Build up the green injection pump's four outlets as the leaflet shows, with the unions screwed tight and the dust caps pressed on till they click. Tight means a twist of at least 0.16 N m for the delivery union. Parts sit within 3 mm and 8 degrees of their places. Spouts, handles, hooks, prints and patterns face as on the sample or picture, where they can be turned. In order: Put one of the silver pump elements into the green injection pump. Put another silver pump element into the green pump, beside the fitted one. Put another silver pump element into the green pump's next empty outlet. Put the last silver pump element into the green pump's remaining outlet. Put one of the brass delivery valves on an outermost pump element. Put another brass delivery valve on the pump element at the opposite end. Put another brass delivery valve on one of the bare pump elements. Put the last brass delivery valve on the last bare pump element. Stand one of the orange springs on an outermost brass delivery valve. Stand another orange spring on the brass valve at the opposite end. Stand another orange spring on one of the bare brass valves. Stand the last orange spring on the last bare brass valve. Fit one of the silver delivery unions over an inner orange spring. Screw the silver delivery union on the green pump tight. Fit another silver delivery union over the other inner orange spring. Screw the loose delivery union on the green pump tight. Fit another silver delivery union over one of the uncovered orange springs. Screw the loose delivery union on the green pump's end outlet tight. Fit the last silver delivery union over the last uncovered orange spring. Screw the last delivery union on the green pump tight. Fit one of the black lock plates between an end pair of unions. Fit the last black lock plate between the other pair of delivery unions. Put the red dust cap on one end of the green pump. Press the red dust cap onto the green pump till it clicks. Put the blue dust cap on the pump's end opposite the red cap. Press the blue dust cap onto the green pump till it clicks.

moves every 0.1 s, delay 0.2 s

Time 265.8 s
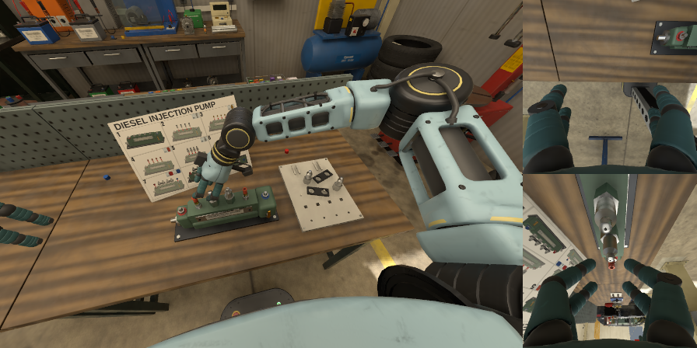C551 R460600316447583485526499404037t519474631i519527631m481526631r481474631e564539315 L390570272500600500597500522112t519566631i519434631m481434631r481566631e376550205 E487552

R502525498
R502526499
R501523499t500505500i500496500m500495500r500505500
R501515499
Rt500505500
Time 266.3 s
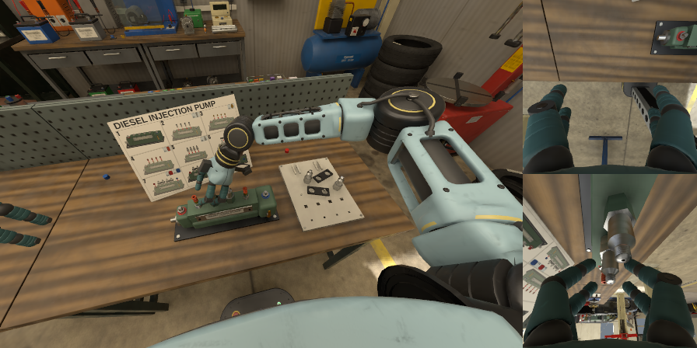C551 R461608316448583478539499408035t519475631i519526631m481526631r481474631e563546316 L390570272500600500597500522112t519566631i519434631m481434631r481566631e376549206 E487552

Rt500505500i500496500m500496500r500505500
Rt500505500i500496500m500496500r500505500
R502500499t500505500m500496500
Rt500500499i500501500m500496500r500504500
Rt500499499m500496500r500504500
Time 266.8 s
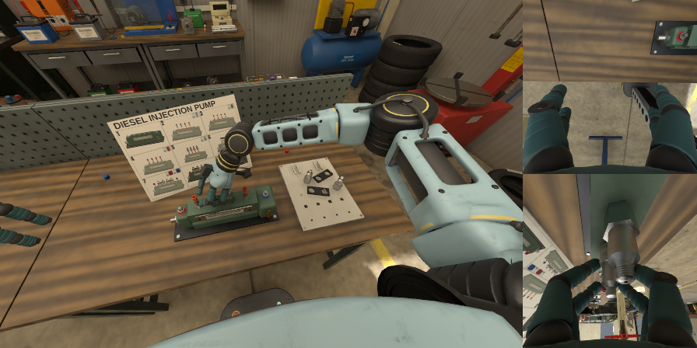C551 R461610316448583478539500408024t519481632i519522631m481519631r481482631e563547316 L390570272500600500597500522112t519566631i519434631m481434631r481566631e376549205 E487552

Ri500501500m500496500r500504500
Rm500496500r500504500
Rm500496500r500504500
Rt500499500m500496500r500504500
Rm500496500r500504500
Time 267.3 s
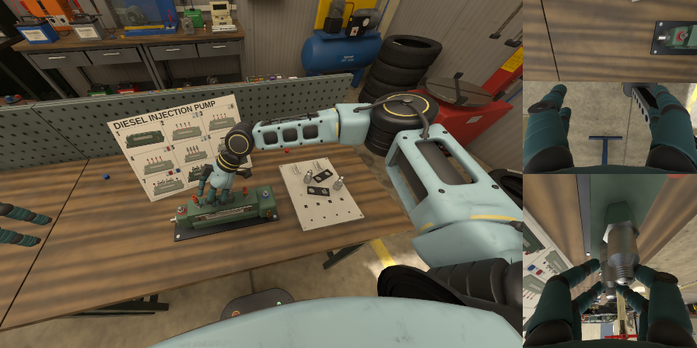C551 R461610316448583478539500408027t519480631i519523631m481513631r481487631e563547316 L390570272500600500597500522112t519566631i519434631m481434631r481566631e376549205 E487552

Rm500501500r500504500
Rr500504500
Rr500504500
Rt500508498i500487497m500487495r500511495
Rt500504500i500496500m500496500r500503500
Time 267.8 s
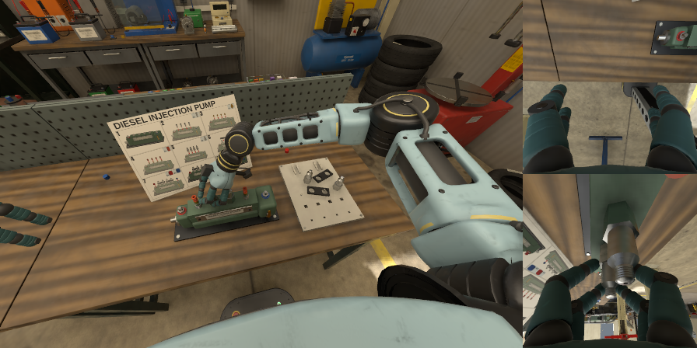C551 R461610316448583478539500408028t519479631i519523631m481513631r481493631e563547316 L390570272500600500597500522112t519566631i519434631m481434631r481566631e376549206 E487552

Rt500499501i500501501m500497501
Ri500502500m500498501
Rm500496500
Rt500503499i500496499m500497499r500503499
Rt500512496i500482494m500484492r500516491
Rt500521491i500469486m500473482r500528481
Rt500524489i500465481m500467477r500533476
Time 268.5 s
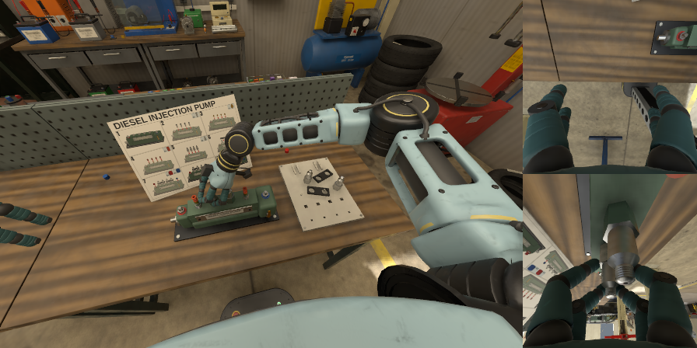C551 R461610316448583478539500408023t519481631i519520631m481507631r481495631e563547316 L390570272500600500597500522112t519566631i519434631m481434631r481566631e376549205 E487552

Rm500468477
hold
Rr500531477
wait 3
R501499500500505500500
R501499500500511500500
R501499501500520500500e501482499
R501499501501527500500
R501499501501532500500
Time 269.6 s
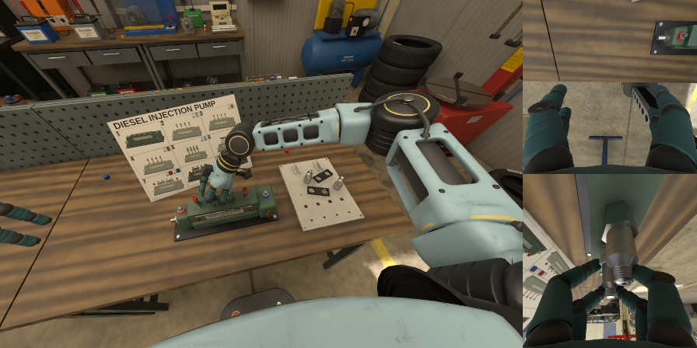C551 R461611316447583481532499405021t519483630i519519630m481506630r481497630e564545316 L390570272500600500597500522112t519566631i519434631m481434631r481566631e376549205 E487552

R501499501500532501500
R501499501499528501500e491474496
R501499501499522501500
R501499500500514500500
R501499500500508500500
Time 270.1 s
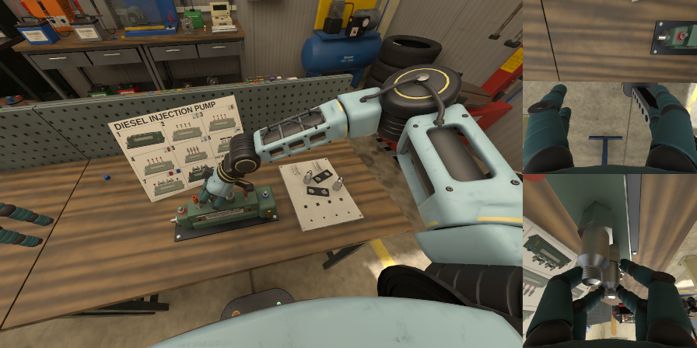C551 R461611318444582504492500400021t518482630i519519630m481506630r481497630e561534315 L390570272500600500597500522112t519566631i519434631m481434631r481566631e376550205 E487552

hold
hold
hold
hold
R501498500500497500500t500512496i500482493m500483491r500517490
R501498499500492500500t500499500i500499500m500501500r500501500
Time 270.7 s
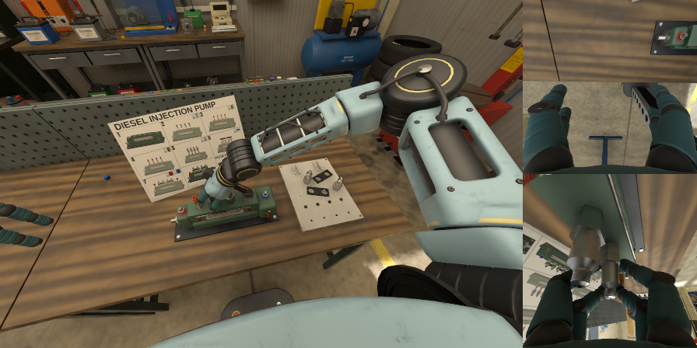C551 R461611318444582509484500401021t518482631i519519630m481506630r481497630e561533315 L390571272500600500597500522112t519566631i519434631m481434631r481566631e376550205 E487552

R501498499500489500500t500498500i500502500m500502500r500498500
R501497499500489500500t500496500i500504500m500504500r500496500
R501498499500492500500t500490500i500510500m500515500r500484500e501501500
Ri500511500m500516500r500481500
Rt500497500i500507500r500483500
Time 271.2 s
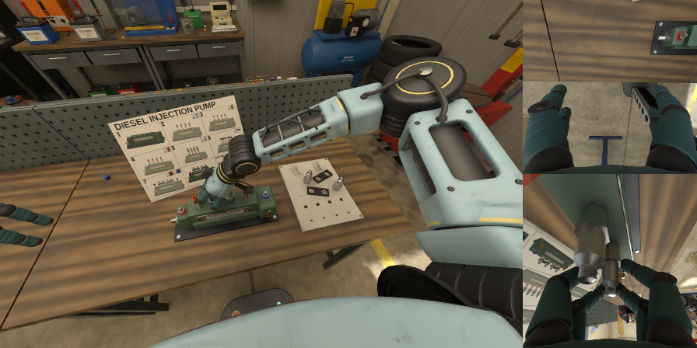C551 R461611318444583502495500400028t518479631i519523631m481510631r481493630e562534315 L390571272500600500597500522112t519566631i519434631m481434631r481566631e376550205 E487552

R501498498t500503500i500498500m500505500r500492500
R501490499i500494500
R501480499t500505500i500496500m500498500r500502500
R502471499i500496500
R502466499t500504500i500496500m500497500r500503500
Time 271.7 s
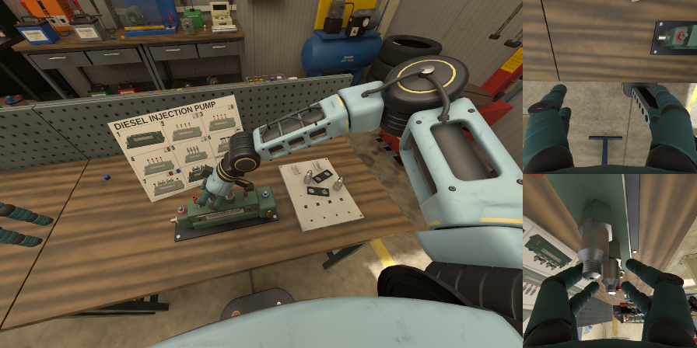C551 R461609317444583501498500400035t518475631i519527631m481524631r481476631e562533314 L390570272500600500597500522112t519566631i519434631m481434631r481566631e376550205 E487552

R502468499i500496500
R504474500i500496500m500497500r500502500
R511481504500499499500t500502500i500498500r500502500
R521488508500499498500t500507498i500491497m500490497r500510497e518496496
R534492514500499496500t500502500i500498500m500497500r500502500e526499495
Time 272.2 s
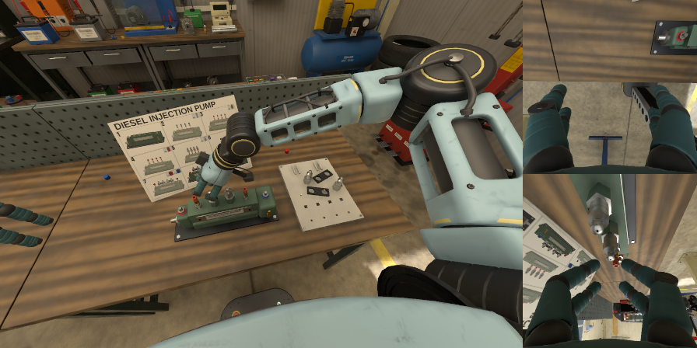C551 R461597318444583501497500400026t518480631i519522631m481520631r481480631e566529313 L390570272500600500597500522112t519566631i519434631m481434631r481566631e376550205 E487552

R545497518500498495500t500506498i500490497m500490497r500509497e534501493
R553500522500498494500t500497501i500502501m500504501r500496501
R558504524500498493500
R560506525500498492500i500504502m500506502r500494502
R562508526500497492500e535509487
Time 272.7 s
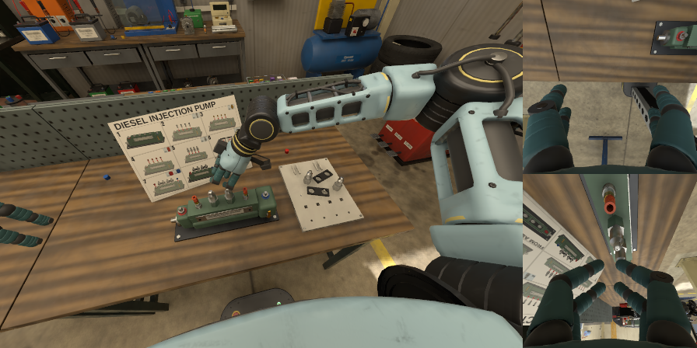C551 R477595325449586500500500400016t518484630i519516629m481515630r481485629e580530310 L390570272500600500597500522112t519566631i519434631m481434631r481566631e376550205 E487552

R563509526500497492500i500501501r500499501e532508486
R563509527500497492500e530507485
R563509526500498492500
R563509527500498491500
R562510526500498491500
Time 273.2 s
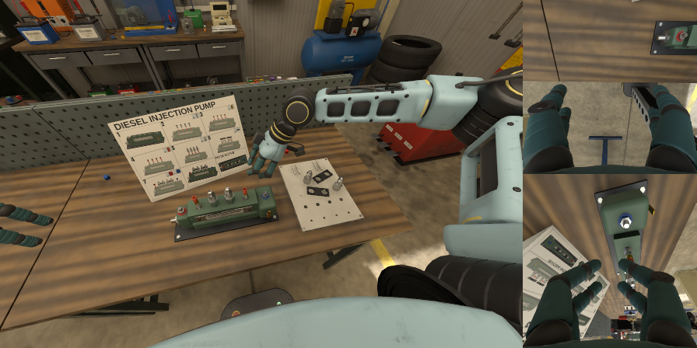C551 R502598336458591499503500400022t518481631i519519631m481519631r481481631e594534304 L390570272500600500597500522112t519566631i519434631m481434631r481566631e376550205 E487552

R560512525500498492500e518508488
R557514523501498492500e514506490
R553516522501498493500e511506492
R549518520501498493500e508505494
R543521518501498494500
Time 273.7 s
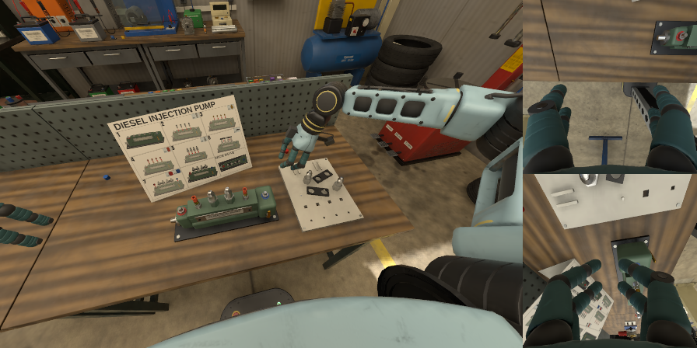C551 R526603347468595498506500400022t518481631i519519631m481519631r481481631e602538299 L390570272500600500597500522112t519566631i519434631m481434631r481566631e376550205 E487552

R535525514500499495500
R526528510500499496500
R517527506
R509522502
R503514500
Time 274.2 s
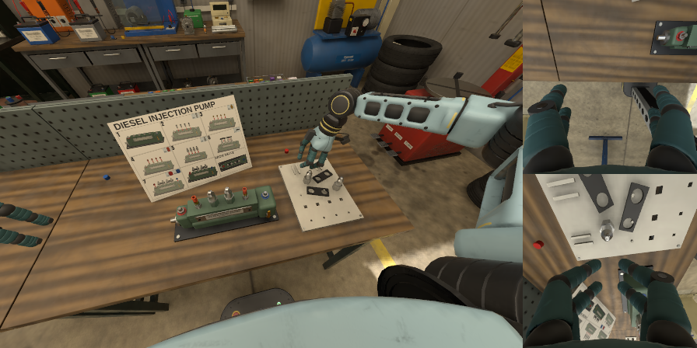C551 R541613353474597497509499400022t518481631i519519631m481519631r481481631e604541298 L390570272500600500597500522112t519566631i519434631m481434631r481566631e376550205 E487552

hold
hold
hold
hold
hold
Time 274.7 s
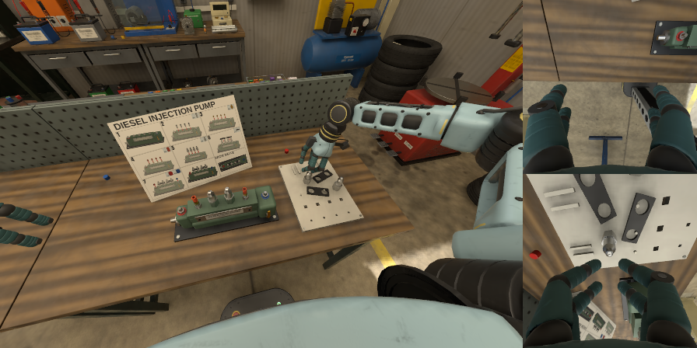C551 R543617354475597497509499400022t518481631i519519631m481519631r481481631e603542299 L390570272500600500597500522112t519566631i519434631m481434631r481566631e376550205 E487552

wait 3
R500499499
hold
hold
R501507499
R501514499
R501518499
R501516500t500505500i500495500m500495500r500505500
R501511499
R501507499i500495500m500495500r500505500
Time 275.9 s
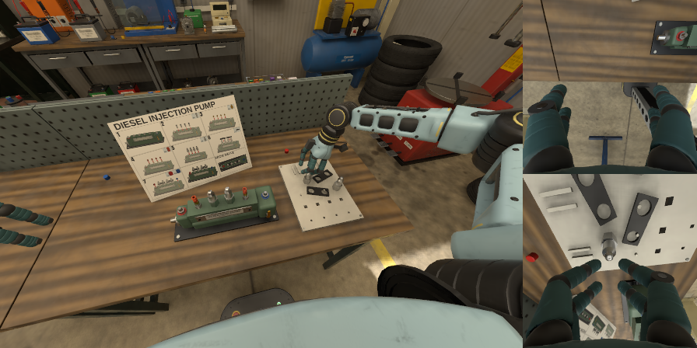C551 R543622354475597497509499400022t518481631i519519631m481519631r481481631e603544300 L390570272500600500597500522112t519566631i519434631m481434631r481566631e376550205 E487552

Rt500505500i500495500m500495500r500505500
Rt500505500i500495500m500495500r500505500
Rt500502500i500496499m500496499r500504499
Rt500504497i500491496m500492496r500508496
Rt500508496i500486493m500488494r500512494
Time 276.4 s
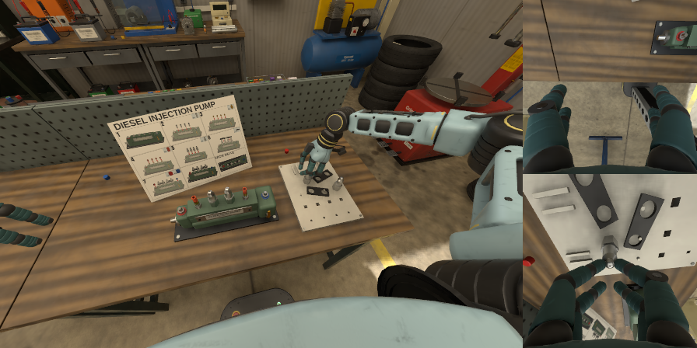C551 R543624354475597497509499400009t518488631i519513632m481511631r481488631e602545300 L390570272500600500597500522112t519566631i519434631m481434631r481566631e376550205 E487552

hold
Rt500509496i500487494m500491496r500509496
R500498499
R500490498
R499480498
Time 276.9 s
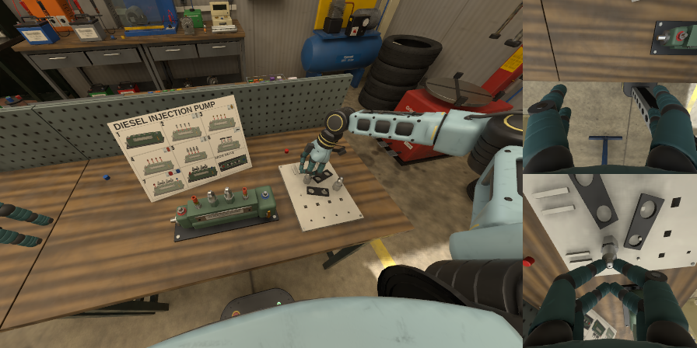C551 R543624354475597497509499400007t518488630i519511630m481506628r481494628e602545300 L390570272500600500597500522112t519566631i519434631m481434631r481566631e376550205 E487552

R496468496501497500500e502488497
R491458493501495500500e500484498
R484453489500490500500e497483500
R477452484500486500500e494483502
R469456480500482500500
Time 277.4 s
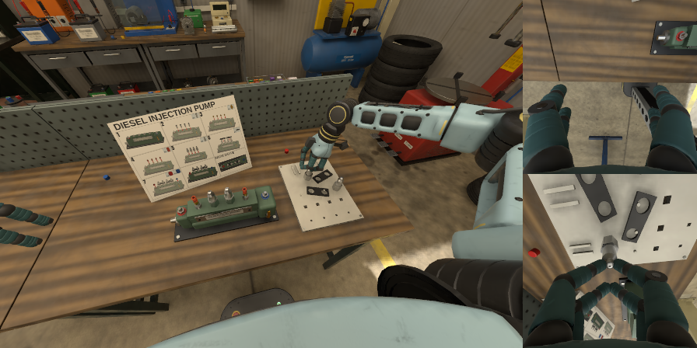C551 R541614353475597497512500401007t518489630i519511630m481506628r481494628e603540298 L390570272500600500597500522112t519566631i519434631m481434631r481566631e376550205 E487552

R464459477500478500500
R459465474499475500500
R456469472499473500500
R454473470499472500500e472485516
R453476469500471500500e468484516
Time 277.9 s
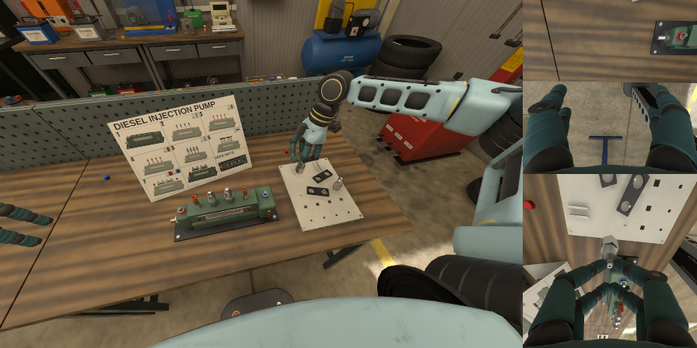C551 R527597344478597490540500408007t518489630i519511630m481506628r481494628e597534302 L390570272500600500597500522112t519566631i519434631m481434631r481566631e376550205 E487552

R452478469500470500500e465486516
R452480469500470501500e462489516
R454482470499471501500e461491515
R456484471499472501500e460492513
R459486473500474501500e460493511
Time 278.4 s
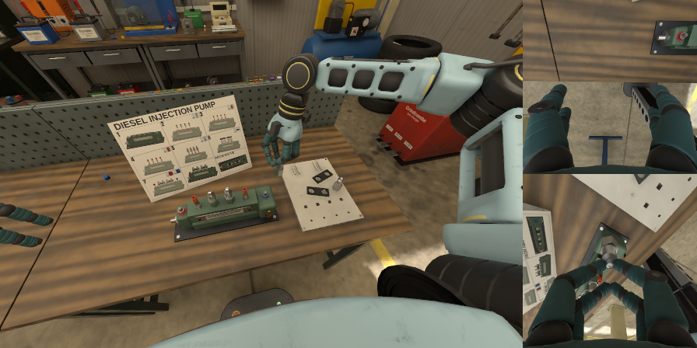C551 R507587332484597482574500433007t518489630i519511630m481506628r481494628e583528308 L390570272500600500597500522112t519566631i519434631m481434631r481566631e376549205 E487552

R461488475500475501500e461495509
R466492478500479501500e465499508
R472496481500482501500e471509509
R481502487500487501500e480515508
R489508491500492501500e488518507
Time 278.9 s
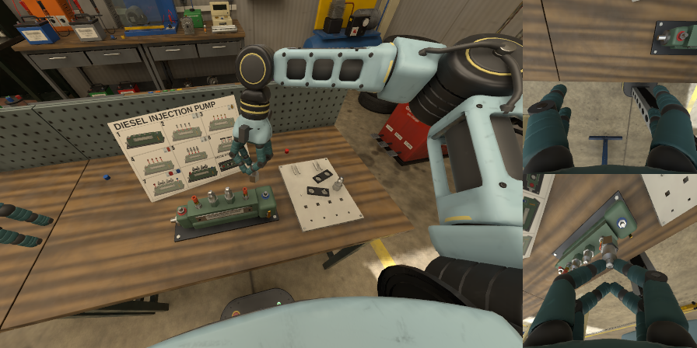C551 R491583321491597477593500463007t518489630i519511630m481506628r481494628e568527312 L390570272500600500597500522112t519566631i519434631m481434631r481566631e376550205 E487552

R496513495e493515505
R499514497e497513504
R501510499
R501505499
hold
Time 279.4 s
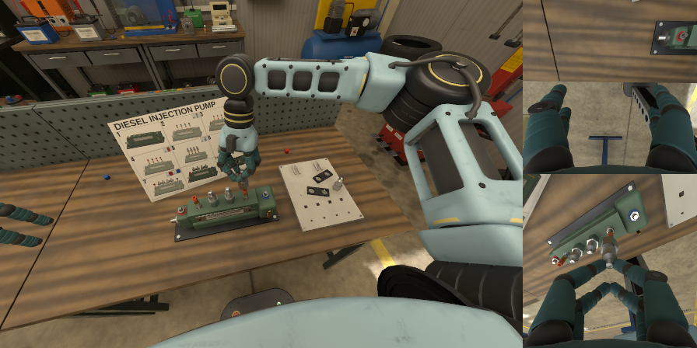C551 R487587318493597476596500472007t518489630i519511630m481506628r481494628e565533314 L390570272500600500597500522112t519566631i519434631m481434631r481566631e376550205 E487552

hold
hold
hold
hold
hold
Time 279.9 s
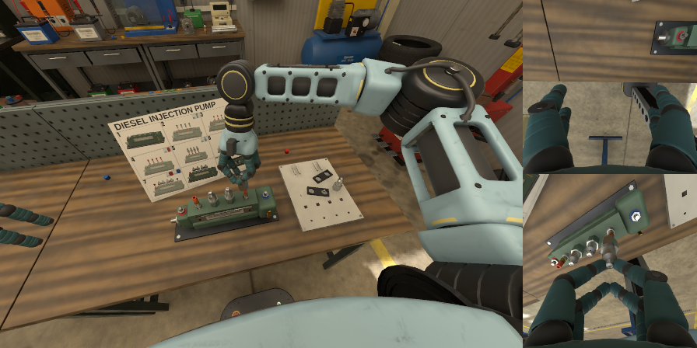C551 R486588319493597476596500472007t518489630i519511630m481506628r481494628e565534314 L390571272500600500597500522112t519566631i519434631m481434631r481566631e376550205 E487552

hold
R502499499
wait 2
R504506499
R504512498
R504518498
R503520499
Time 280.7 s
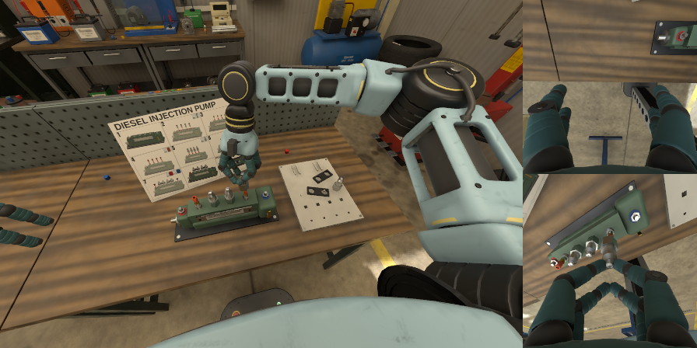C551 R487590319493597476596500472007t518489630i519511630m481506628r481494628e566534315 L390571272500600500597500522112t519566631i519434631m481434631r481566631e376550205 E487552

R502519499
R502517499
R501513499
R501511499
R501510499
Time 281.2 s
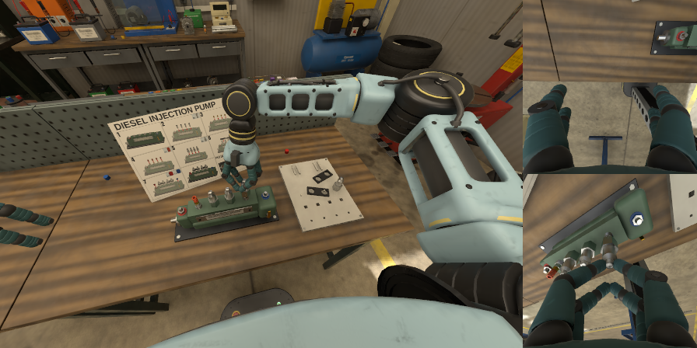C551 R488597318493597476596500472007t518489630i519511630m481506628r481494628e566538315 L390571272500600500597500522112t519566631i519434631m481434631r481566631e376550205 E487552

R501509499
R501508500
R501507500
hold
R501502499
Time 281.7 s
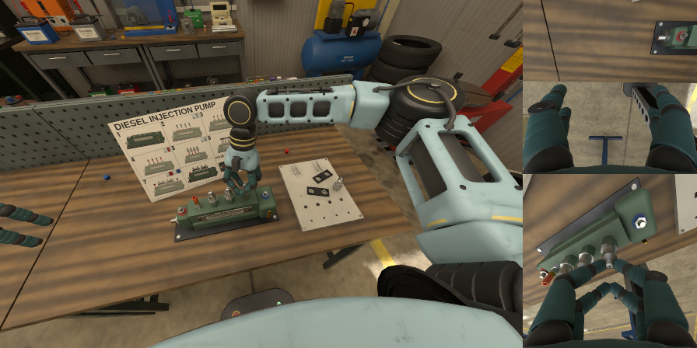C551 R487601319493597476596500472007t518489630i519511630m481506628r481494628e566540316 L390571272500600500597500522112t519566631i519434631m481434631r481566631e376550205 E487552

hold
hold
hold
R501500499500507500500t501514494i500479489m500484491r500516491
R500500500500516500500t501521489i500469480m500474483r500526483
R498500501500532500500t501522488i500468479m500474482r500526482
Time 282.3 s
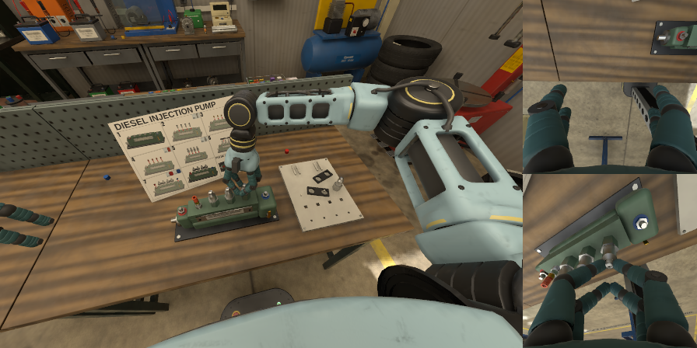C551 R487602319493597476596500471006t518488630i519511630m481506628r481494628e566540316 L390571272500600500597500522112t519566631i519434631m481434631r481566631e376550205 E487552

R497500503500547500500r500526482
R496500505500560500500t500521489e515491496
R497500506500568500500e514486495
R498500507500572500500e510484495
R499500508500573500500e507482495
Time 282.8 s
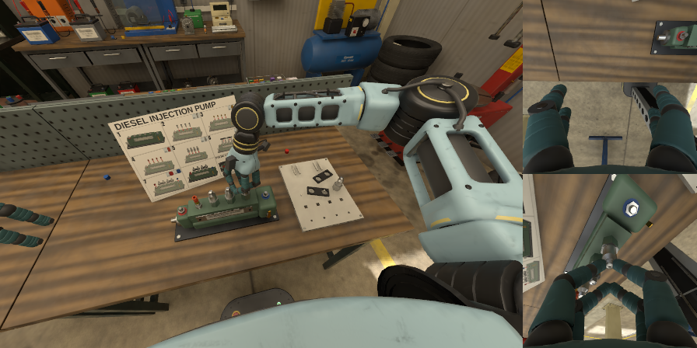C551 R485602320480597486558500418005t518489630i519510630m481505628r481495628e571538315 L390570272500600500597500522112t519566631i519434631m481434631r481566631e376550206 E487552

R501500509500574501500e501482496
R503500509500574501500e495480496
R505500508500575501500e490481497
R507500507500574500500e484481497
R508500506500574500500e479483498
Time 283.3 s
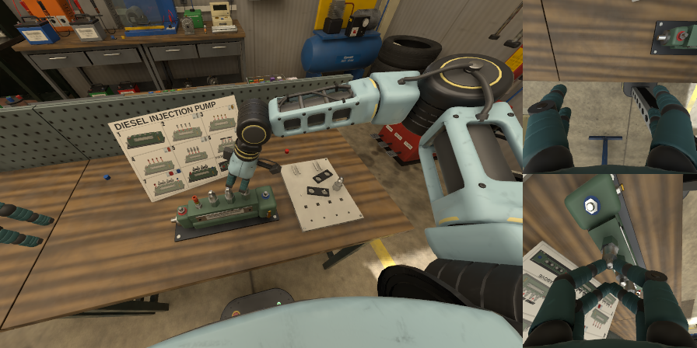C551 R484602325478597510457500410005t518489630i519510630m481505628r481495628e571530313 L390570272500600500597500522112t519566631i519434631m481434631r481566631e376550206 E487552

R510500504500574500500e476485498
R511500503501574500500e474487498
R511500501501574500500e472489498
R511500499501575500500e472493499
R511500497501575500500e473496499
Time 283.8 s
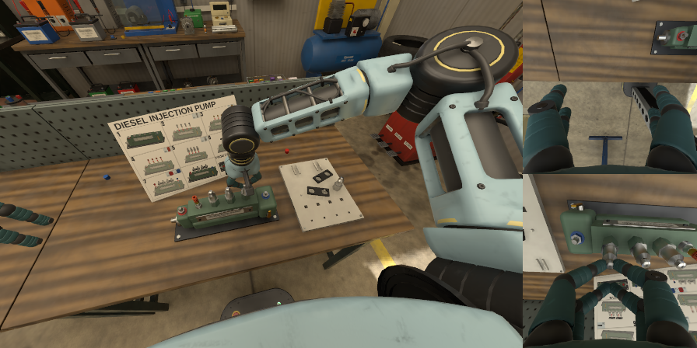C551 R488602327498597524400500493005t518489630i519511630m481505628r481495628e562524312 L390570272500600500597500522112t519566631i519434631m481434631r481566631e376549205 E487552

R510500495501574500500e476498499
R509500493501574500500e479500499
R507500492500574500500e482501499
R506500491500574500500e486503500
R504500490500574500500e490502500
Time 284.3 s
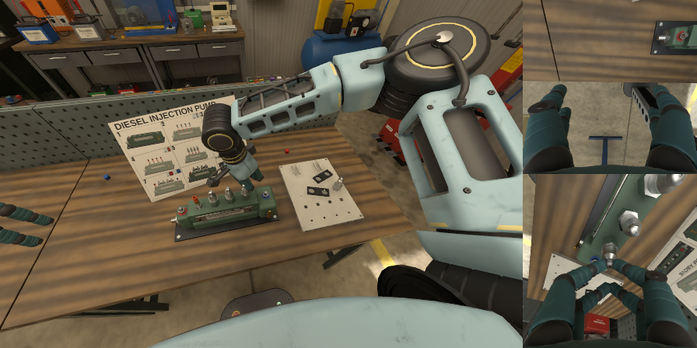C551 R492602325521597513446500584005t518489630i519510630m481505628r481495628e553523311 L390570272500600500597500522112t519566631i519434631m481434631r481566631e376550205 E487552

R502500490500573500500e494502500
R500500491500573500500e498501500
R498499491500574500500e502501501
R496499492500574499500e505499500
R495500493500574500500e509497500
